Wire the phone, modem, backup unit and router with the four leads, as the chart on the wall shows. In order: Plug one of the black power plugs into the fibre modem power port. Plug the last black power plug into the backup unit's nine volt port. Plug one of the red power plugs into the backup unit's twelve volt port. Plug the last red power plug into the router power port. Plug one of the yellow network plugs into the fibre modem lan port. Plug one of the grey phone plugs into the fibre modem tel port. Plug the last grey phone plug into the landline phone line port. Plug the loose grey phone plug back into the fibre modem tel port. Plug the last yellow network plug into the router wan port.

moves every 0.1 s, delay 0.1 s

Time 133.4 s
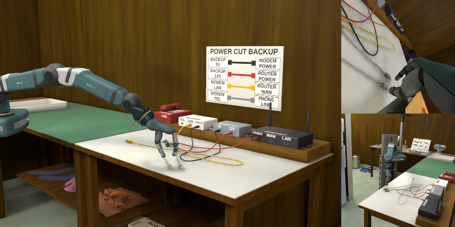C510 R498605597513595471598484491012t515527625i515566626m506543574e384535643

R502522499
R501515499500500499500
R500510500t500506500i500494500
R500506500
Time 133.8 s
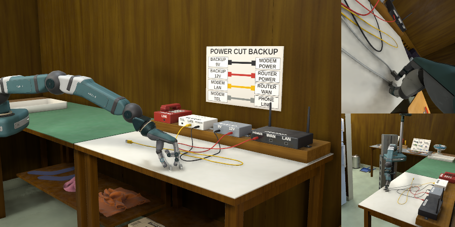C510 R499612596514595471598483490011t515528625i515565626m506543574e385540643

Rt500506500i500494500
Rt501506500i501494500
Rt501505500i501494500
Rt501506500i501493500
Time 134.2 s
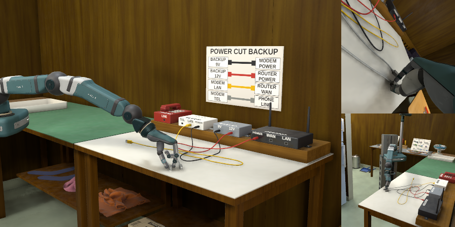C510 R499612596514595471598483490001t514534625i516558626m506543574e385541643

Rt501504498i500495498m500500499
Rm500500498
Rm500500497
Ri501497499m500500497
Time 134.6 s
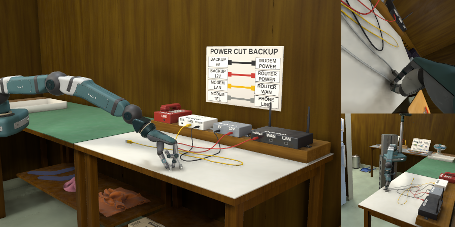C510 R499612596514595471598483490001t514535624i516557626m507543572e385541643

hold
hold
R500501501494495500500
R500502502488490500500
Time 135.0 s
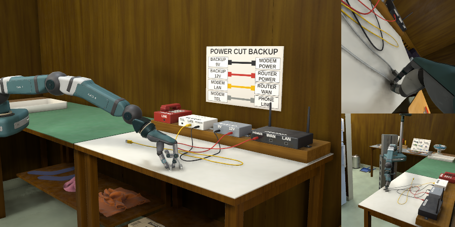C510 R499613596515594468598482493001t514535624i516558626m507543570e385540643

R499502503484488500500
R499502502484488500500
R499502502484489499500
R499502502484490498500
